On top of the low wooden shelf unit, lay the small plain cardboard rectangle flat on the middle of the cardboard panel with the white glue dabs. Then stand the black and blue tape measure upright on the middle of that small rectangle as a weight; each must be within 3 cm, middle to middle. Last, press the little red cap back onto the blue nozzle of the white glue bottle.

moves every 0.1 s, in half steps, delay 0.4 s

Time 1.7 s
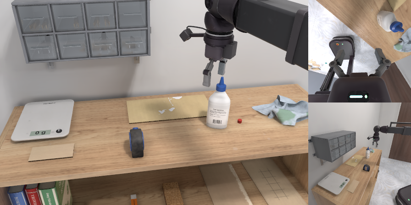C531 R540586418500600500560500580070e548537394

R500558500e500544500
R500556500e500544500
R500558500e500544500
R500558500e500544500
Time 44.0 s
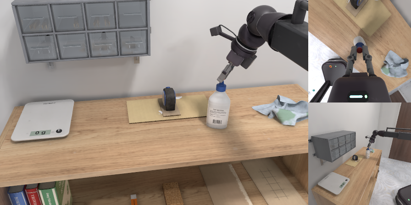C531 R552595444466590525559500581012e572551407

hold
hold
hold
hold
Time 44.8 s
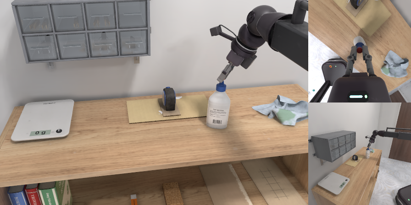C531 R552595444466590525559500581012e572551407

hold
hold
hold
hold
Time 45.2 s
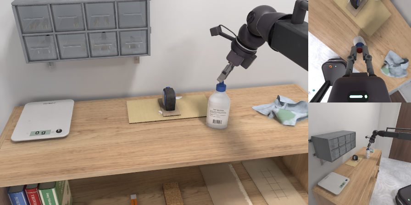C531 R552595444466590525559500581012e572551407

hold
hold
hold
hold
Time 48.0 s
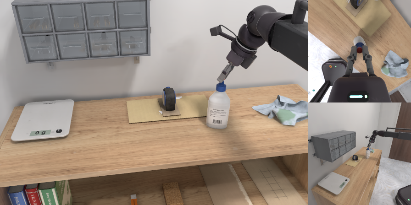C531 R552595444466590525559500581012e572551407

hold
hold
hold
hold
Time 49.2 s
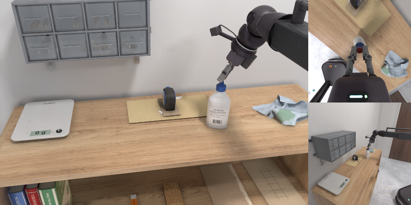C531 R552595444466590525559500581012e572551407

hold
hold
hold
hold
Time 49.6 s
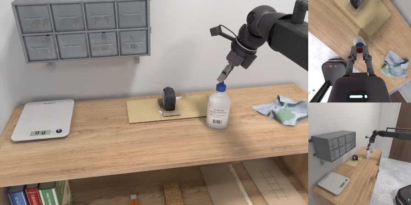C531 R552595444466590525559500581012e572551407

hold
hold
hold
hold
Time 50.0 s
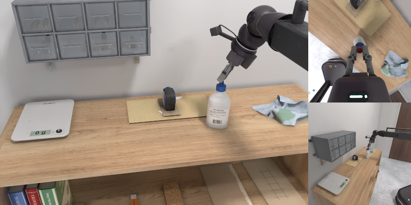C531 R552595444466590525559500581012e572551407

hold
R499502502500500500500
hold
hold
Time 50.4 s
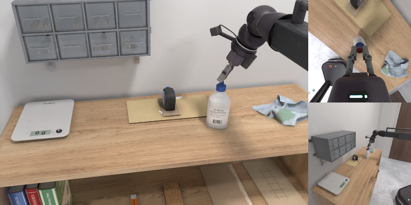C531 R552595444466590525559500581012e572551407

hold
R499502502498500499518
hold
hold
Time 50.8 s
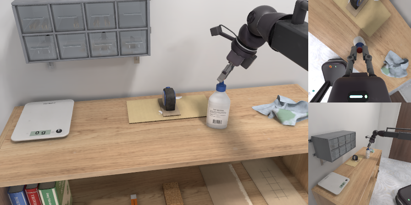C531 R552595444465590526559500581012e573551407

hold
hold
hold
R500498500
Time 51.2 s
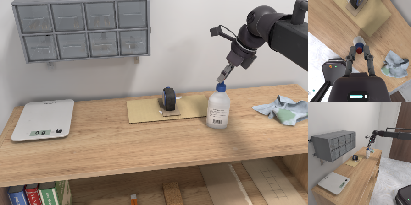C531 R552595444465590525559500581023e573551407

R500488500e500488500
R500472500e500472500
R500458500e501460498
R500456500e501456498
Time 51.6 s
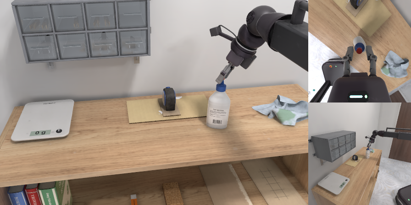C531 R552595444465590525559500581030e573551407

R500464500e500464500
R500480500e500480500
hold
hold
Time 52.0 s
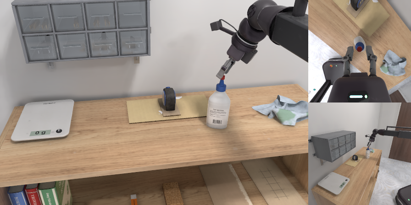C531 R552590444465590525559500581030e573546407

R500510500494500490469
R500516500486500479500
R497522501476500468500
R500520500469500458500
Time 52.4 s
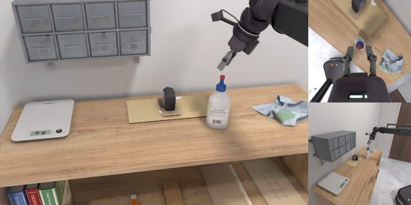C531 R552585444466590525559500581030e573541407

R500514500472500462500
R500506500480500472500
R500500500489500486500
R500500500
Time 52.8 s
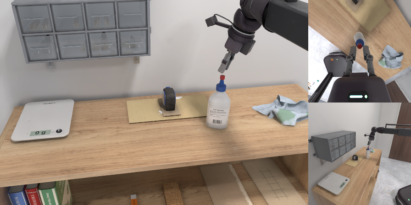C531 R552588444478596516559500581011e567541412

R500500500498500499500
hold
R500500500
hold
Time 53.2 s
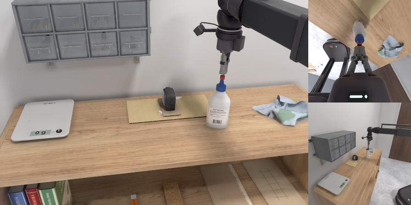C531 R552590444499600501559500581000e558541419

hold
hold
hold
R500502500
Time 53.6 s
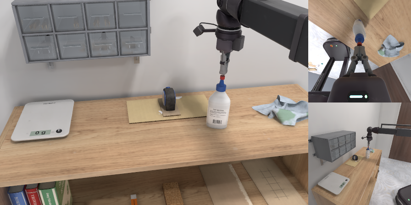C531 R552590444500600500559500581000e557541420

R500506500
R500508500
R500508500
R500508500
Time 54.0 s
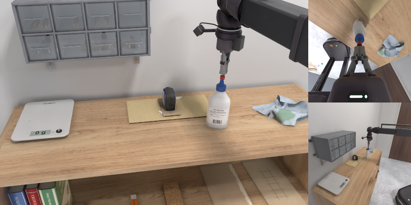C531 R552590444500600500559500581000e557541420

R500508500
R500508500
R499510502
R499510502
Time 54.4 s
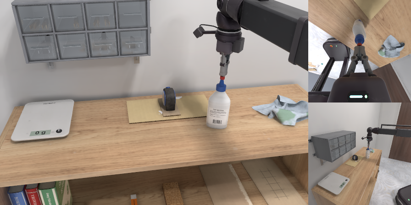C531 R552591444500600500559500581000e557542420

R500508500
hold
R498506504
hold
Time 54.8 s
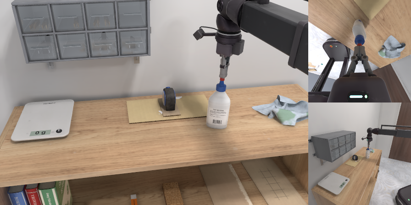C531 R552593444500600500559500581000e558544420

hold
hold
hold
hold
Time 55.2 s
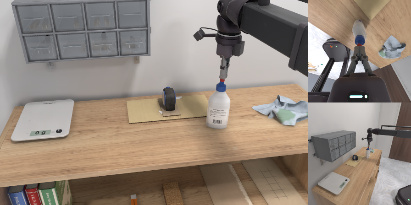C531 R552593444499600501559500581000e558545420

hold
hold
hold
hold
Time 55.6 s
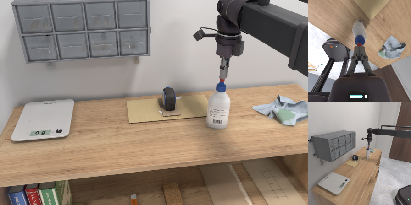C531 R552593444499600501559500581000e557545420

hold
hold
hold
hold
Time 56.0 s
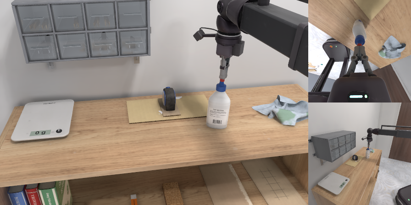C531 R552593444499600501559500581000e557545420

hold
R498502504
R498492504e498488499
R499476502e498472499
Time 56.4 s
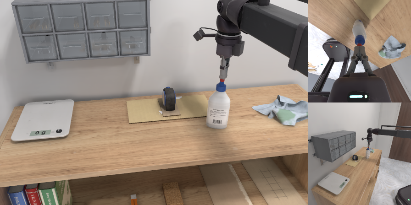C531 R552593444499600501559500581000e557545420

R499460502e498460499
R500446500e500454500
R501444498e500454500
R500452500e501454498
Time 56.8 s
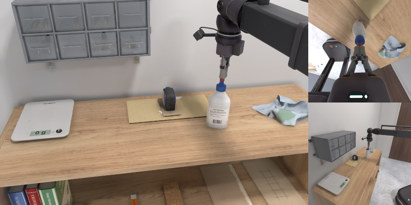C531 R552592444500600500559500581000e557544420

R500464500e500464500
R500482500
hold
hold
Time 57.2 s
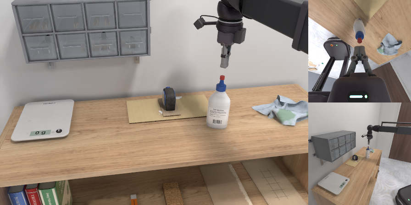C531 R552583444500600500559500581000e557534420

hold
hold
R500500500500500500540
R500500500500500500540
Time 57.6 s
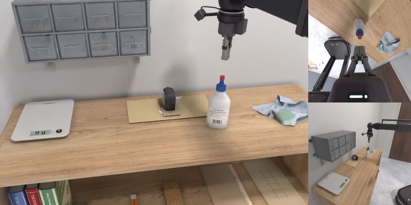C531 R552579444500600500559500581000e557530420

R500500500500500500540
R500500500500500500540
R500500500500500500535
hold
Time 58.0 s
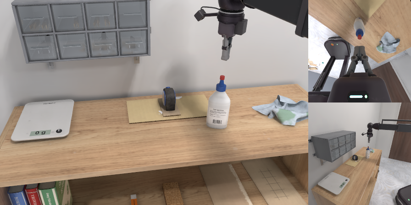C531 R552579444500600500559500581000e557530420

hold
hold
hold
hold
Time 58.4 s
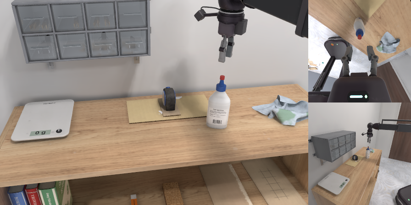C531 R552579444500600500559500581042e557530420

hold
hold
hold
hold
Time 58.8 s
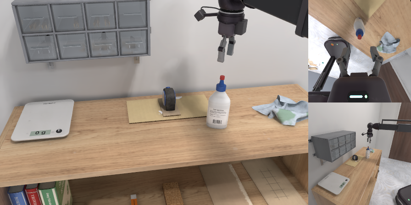C531 R552579444500600500559500581050e557530420

hold
hold
hold
hold
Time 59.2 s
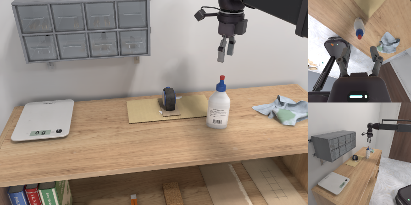C531 R552579444500600500559500581050e557530420

hold
hold
hold
hold
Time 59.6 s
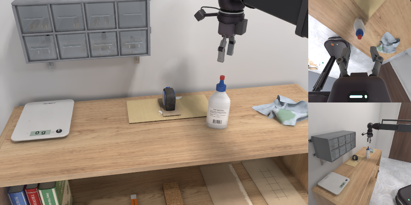C531 R552579444500600500559500581050e557530420

hold
hold
hold
hold
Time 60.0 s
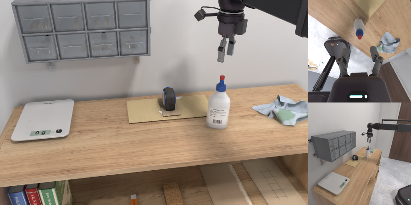C531 R552579444500600500559500581050e557530420

done
